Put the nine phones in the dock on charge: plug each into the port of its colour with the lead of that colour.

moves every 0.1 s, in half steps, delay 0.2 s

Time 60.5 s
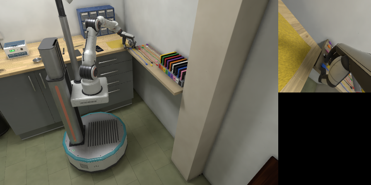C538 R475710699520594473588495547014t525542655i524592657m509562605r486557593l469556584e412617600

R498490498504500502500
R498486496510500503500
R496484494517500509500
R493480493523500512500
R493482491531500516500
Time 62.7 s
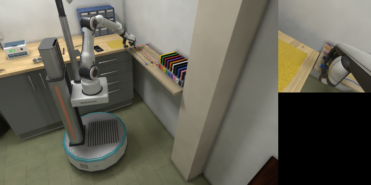C538 R472706698498599516589495545010t524544654i525590656m509562605r486557593l470556584e410607580

R508510497t500503499i500496499m500500498r500500498l500500499
R502508498t500498501i500502501m500500503r500500502l500500502
R500506498t500499501
R500506498
hold
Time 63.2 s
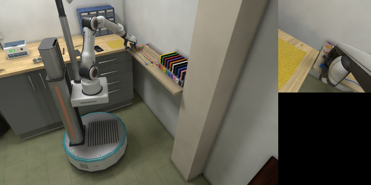C538 R474710698497599515589496546007t525546653i525587656m509561604r486557593l470556584e412608581

hold
hold
Rt500505500i500495500
hold
Rt500505500
Rt500503500i501495500
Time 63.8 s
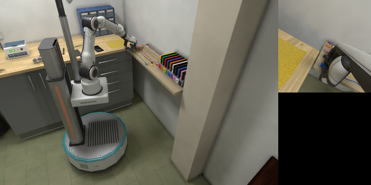C538 R474711698497599516589495546006t524547654i525586657m509561606r486557594l470556585e412608581

Ri501495500
Rt500502500
Rt500500499i500499499
Rt501505497i501495497m500500497r500500497l501500498
Rt501509496i501491495m500499495r500500496l501501496
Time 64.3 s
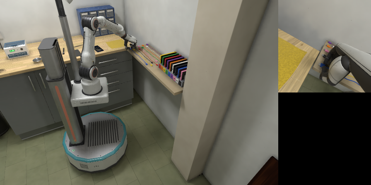C538 R474711698497599516589495546000t524550655i526582657m509561606r486557594l470556585e412608581

Rt501510495i501490495r500500496
R500496498t501511495i502489495m500500495r500500496l501501496
R500492498t501512495m500500495r500500496l501501497
R500486498r500500496l501501497
R500480498m500500496r500501496l500501497
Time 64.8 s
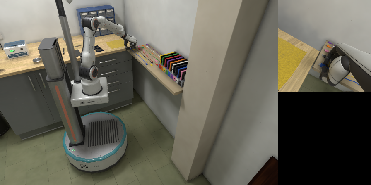C538 R474710698497599515589495546000t524550655i526581657m509561599r486557588l470557580e412608581

R498480498i501489494m500500496r500501496l500500497
R500486498m500500496r499501496l500500497
R500492498m500501496r499501496l500501497
hold
hold
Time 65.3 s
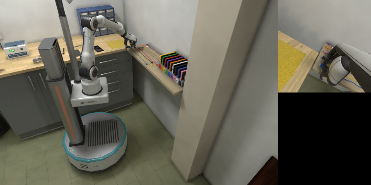C538 R474707698497599516589495546000t524550655i526581657m509561593r486558582l470558575e411607580

Rt502512494m500502498r500502499l500501499
hold
R500496498
R500494498r499502499
R500488498
R500480496500502500500
R499466492
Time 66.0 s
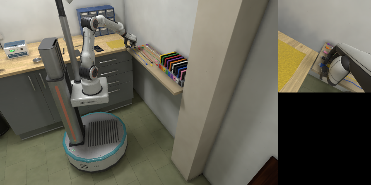C538 R475706698497599516589495546001t524550655i526581657m509564589r486560580l469560573e411607580

R501454488500504500500
R505438482500508500500
R504424478500510500500
R506410471500512500500
R507396467498514500500
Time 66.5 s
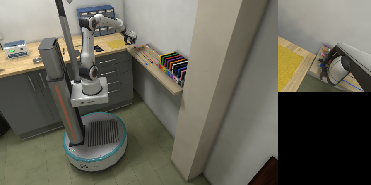C538 R475696695498599516590495542001t524550655i526581657m509564589r485561579l469560573e409606576

R509382463498516498500
R509370457498520500500
R510362453498522500500
R512356449498522500500
R513360443498524500500
